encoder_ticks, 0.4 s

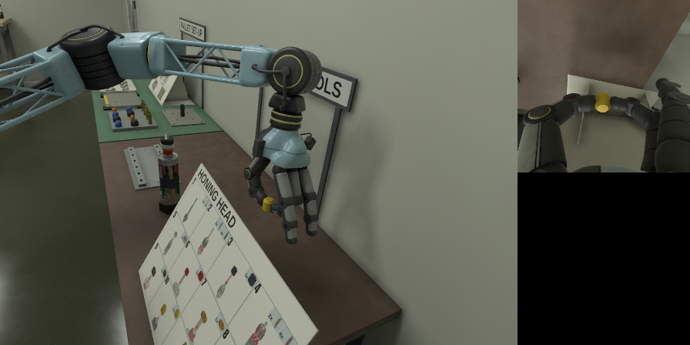R joints 8 72 -90 81 63 94 25, 528 -562 198, -16 1 -99, -42 -91 6, 18, tips 0 -23 157, 30 97 176, 0 18 159, -30 101 174. Torso joints 436. Camera 15 -759 580, 80 36 -48, 45 -89 9
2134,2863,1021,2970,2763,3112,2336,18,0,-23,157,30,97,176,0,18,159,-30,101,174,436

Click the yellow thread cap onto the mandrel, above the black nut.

2022,2816,969,2987,2711,3169,2347,3,0,-17,154,30,97,176,0,7,154,-30,100,174,436
